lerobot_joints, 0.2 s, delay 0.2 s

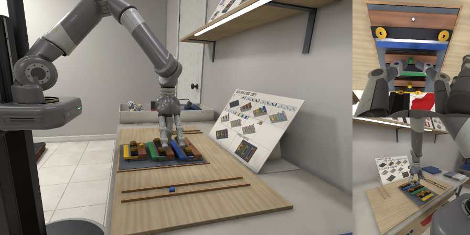R joints -33 36 -46 116 24 51 35, 537 -47 80, 0 0 -100, 9 -100 0, 19, tips 0 -22 176, 30 124 158, 0 20 178, -30 124 158. Torso joints 734. Base. Camera 449 -776 341, 16 96 -23, 99 -16 4
{"j1.pos": -32.7, "j2.pos": 35.7, "j3.pos": -46.4, "j4.pos": 116.1, "j5.pos": 24.2, "j6.pos": 51.3, "j7.pos": 34.6, "grip.pos": 13, "thumb_x.pos": 0.0, "thumb_y.pos": -22.0, "thumb_z.pos": 176.1, "index_x.pos": 30.3, "index_y.pos": 123.8, "index_z.pos": 157.5, "middle_x.pos": 0.0, "middle_y.pos": 20.4, "middle_z.pos": 177.9, "ring_x.pos": -30.3, "ring_y.pos": 123.9, "ring_z.pos": 157.8, "t1.pos": 734.1, "forward.pos": 0.0, "left.pos": 0.0, "turn_left.pos": 0.0}

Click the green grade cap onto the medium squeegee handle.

{"j1.pos": -35.0, "j2.pos": 36.7, "j3.pos": -48.1, "j4.pos": 116.2, "j5.pos": 24.1, "j6.pos": 50.7, "j7.pos": 36.0, "grip.pos": 13, "thumb_x.pos": 0.0, "thumb_y.pos": -22.8, "thumb_z.pos": 176.3, "index_x.pos": 30.3, "index_y.pos": 124.5, "index_z.pos": 156.9, "middle_x.pos": 0.0, "middle_y.pos": 20.7, "middle_z.pos": 178.5, "ring_x.pos": -30.3, "ring_y.pos": 125.3, "ring_z.pos": 156.3, "t1.pos": 733.0, "forward.pos": 0.1, "left.pos": 0.0, "turn_left.pos": 0.0}
